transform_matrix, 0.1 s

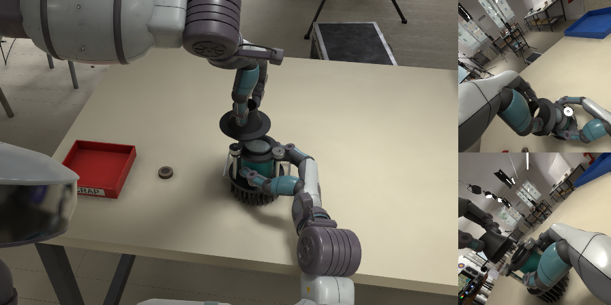R 690 -247 71, 56 81 -17, 82 -57 3, 58, tips 27 18 153, 32 97 155, 7 96 155. L 702 -215 204, -1 0 -100, -97 26 1, 39, tips 21 -28 153, 30 -87 154, 6 -87 154. Base. Camera -39 -234 746, 75 5 -66, 7 -100 0
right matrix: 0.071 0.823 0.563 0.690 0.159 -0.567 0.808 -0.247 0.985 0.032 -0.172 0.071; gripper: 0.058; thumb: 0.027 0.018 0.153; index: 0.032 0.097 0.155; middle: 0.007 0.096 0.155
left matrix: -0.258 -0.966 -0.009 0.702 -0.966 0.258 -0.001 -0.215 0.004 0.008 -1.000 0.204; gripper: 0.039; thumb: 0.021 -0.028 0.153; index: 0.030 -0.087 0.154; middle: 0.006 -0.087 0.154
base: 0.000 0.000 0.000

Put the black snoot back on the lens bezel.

right matrix: 0.095 0.825 0.557 0.692 0.157 -0.565 0.810 -0.247 0.983 0.011 -0.184 0.060; gripper: 0.043; thumb: 0.025 0.059 0.143; index: 0.029 0.069 0.149; middle: 0.007 0.080 0.150
left matrix: -0.258 -0.966 -0.011 0.701 -0.966 0.258 0.005 -0.225 -0.002 0.012 -1.000 0.200; gripper: 0.024; thumb: 0.025 -0.054 0.146; index: 0.030 -0.069 0.149; middle: 0.006 -0.080 0.151
